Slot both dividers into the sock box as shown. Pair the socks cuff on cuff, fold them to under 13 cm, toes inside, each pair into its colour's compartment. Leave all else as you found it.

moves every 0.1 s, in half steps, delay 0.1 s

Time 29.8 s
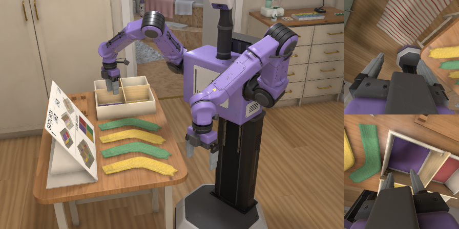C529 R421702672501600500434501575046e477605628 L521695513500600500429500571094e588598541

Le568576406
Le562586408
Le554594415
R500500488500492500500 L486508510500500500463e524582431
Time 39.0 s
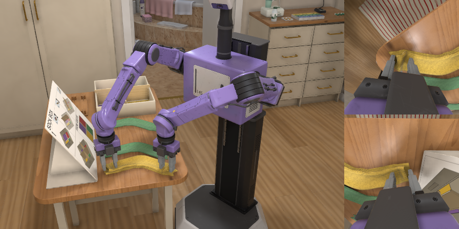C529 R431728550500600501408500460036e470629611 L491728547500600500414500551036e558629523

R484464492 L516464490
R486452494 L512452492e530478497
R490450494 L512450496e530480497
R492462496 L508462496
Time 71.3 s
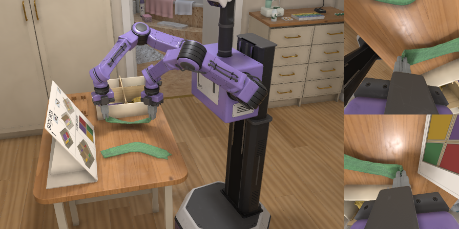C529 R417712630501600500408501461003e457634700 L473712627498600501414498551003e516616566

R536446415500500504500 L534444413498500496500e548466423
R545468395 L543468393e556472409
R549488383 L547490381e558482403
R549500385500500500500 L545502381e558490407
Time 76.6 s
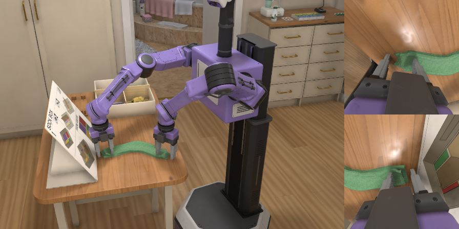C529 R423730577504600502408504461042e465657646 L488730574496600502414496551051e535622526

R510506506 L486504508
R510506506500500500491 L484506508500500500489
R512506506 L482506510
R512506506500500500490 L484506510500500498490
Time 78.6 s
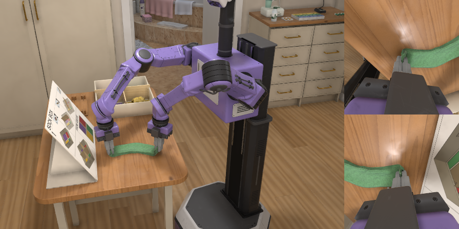C529 R429730580504600501408504461005e461652651 L479723579489599505410488542005e534618530

L437454536506472518500e493478530
L427466536507472520500
L421484528507472520500
L416498516507472520500
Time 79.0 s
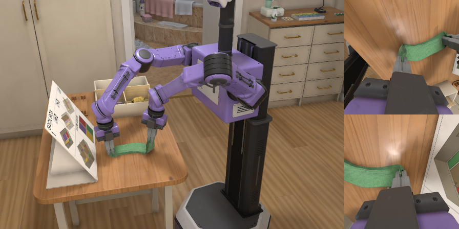C529 R429730580504600501408504461005e461652651 L469716584479598506406478528005e532615535

L418518508505472522500e461500545
L422532502505470522500
L438542500503472520500
L454544501502476518500e464490571
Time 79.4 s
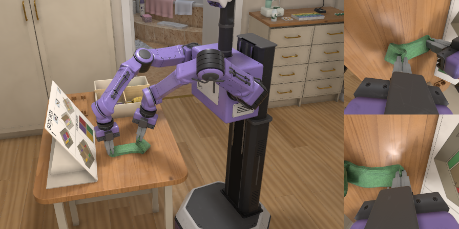C529 R429730580504600501408504461005e461652651 L457718586468595504406467512005e526615543

L470544499500480516500e470480589
L482540498500484514521e477474601
L490526498500488510500e486476586
L496512498e496480562
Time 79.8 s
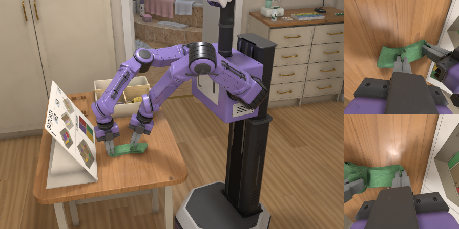C529 R429730580504600501408504461005e461652651 L452725586459591501409459502020e521612557

L500502498e503486540
L502494500e507486526
L508482500e517478520
L516466500e528468511
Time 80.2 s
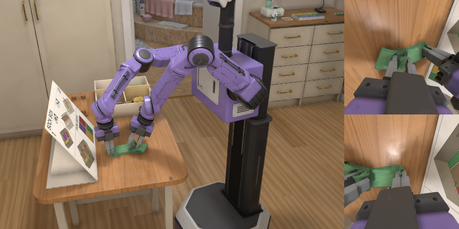C529 R429730580504600501408504461005e461652651 L452725586458591500409458500026e522610562

L526452499e540462501
L532444501500502496500e548464483
L540444501500508486500e546480439
L548446501499514474500e540500409
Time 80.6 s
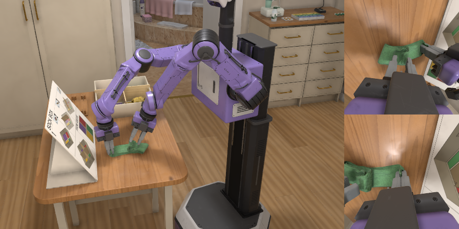C529 R429730580504600501408504461005e461652651 L456718586458591500409458500026e529604560

L548456501499516470500e530512405
L542466501499516472500e520516425
L528480501
hold
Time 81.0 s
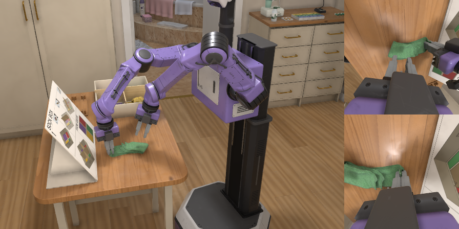C529 R429730580504600501408504461005e461652651 L463711586470595502405470507026e533605549

L504496500
L500498500500502498500
hold
hold
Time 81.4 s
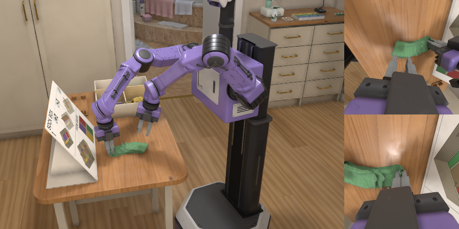C529 R429730580504600501408504461005e461652651 L464710586474597503404474510026e533606547

hold
hold
hold
R504488502502502496500 L512500486500504496540
R510468504504506492500 L527500471498510494540
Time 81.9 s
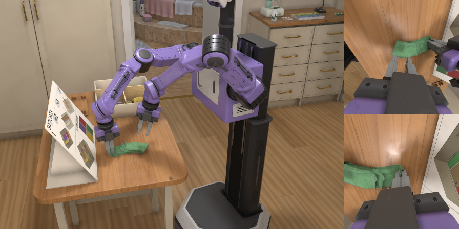C529 R429730580504600501408504461005e461652651 L464710586474597503404474510029e533606547

R522444507506510486500 L547498451496518490540
R534430513508512484500 L564496436496526486528e550512431
R551428521508512482500 L576494428494530482500e560518420
R563438526507512480500 L580494422493532480500e566522420
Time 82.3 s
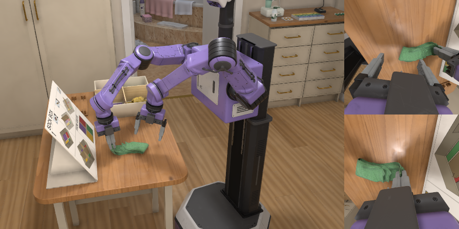C529 R433721581512599504407513467005e461647653 L473709577481598503404481522094e541607537

R575452530507512478500 L582494420493532480500e572522428
R583468530507514476500 L582494420493532480500e574522434
R589486526507514476500 L582494420493532480500e577522442
R591506520507516476500 L580494422494530482500e573522450
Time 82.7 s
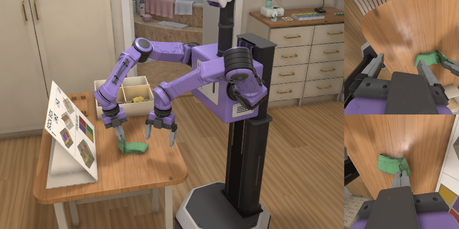C529 R445715586524597507407525474005e460641659 L486708564492600502408491539094e553611526

R580524516507516476495 L568496432494526484500e563520460
R564538512505514476500 L553498447496520486500
R544544509503512478500 L533498467
R528542505504510482523 L516498482498506494500
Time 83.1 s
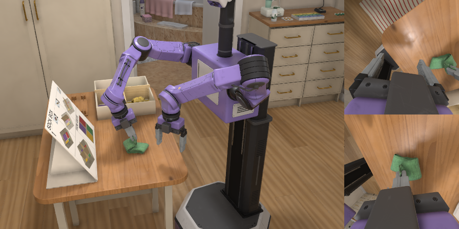C529 R456719588537593507409537482003e459642661 L495708555499600501413499550094e562614520

R514528504
R506514502502504494500 L502500498
R502502500
R498494500
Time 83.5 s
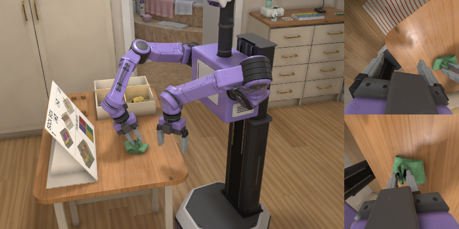C529 R458723588541591507410542486026e458645660 L496707554500600500414500551094e562614520

R490480498498500504500
R482466496498500508500e502482508
R476454497496500514500e502472510
R476450497496496518500e504468510
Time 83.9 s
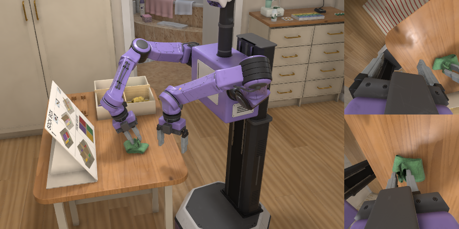C529 R456720588539592506409540485026e458644661 L496708554500600500414500551094e562614520

R482460496495488520500
R488474498493478524500
R494488498491470526500
R496492498489466528500
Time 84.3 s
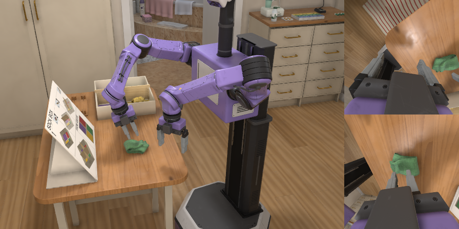C529 R453714587526596506407527475026e459638663 L496708554500600500414500551094e562614520

R498496498489464528500
R500496498489464528500
R500496498489462528500
R500496498489462528540
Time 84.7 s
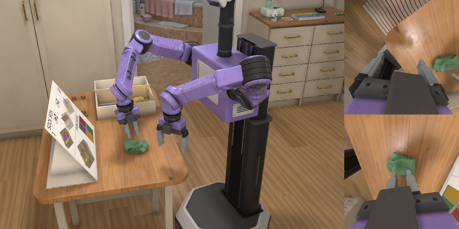C529 R453713587510599503411510456026e460633665 L496708554500600500414500551094e562614520

R500498498491460522540
R502500498494456512540e494504512
R502500500498454506528
R502502500500452502500
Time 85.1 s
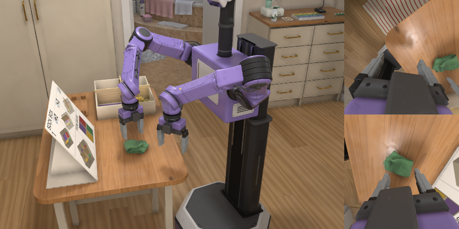C529 R453713587500600500423500436094e460633667 L496707554500600500414500551094e562614520

R500500500500452500500
R502502500500450500500
R502502500500450500500
R502502500500450500500e490524506
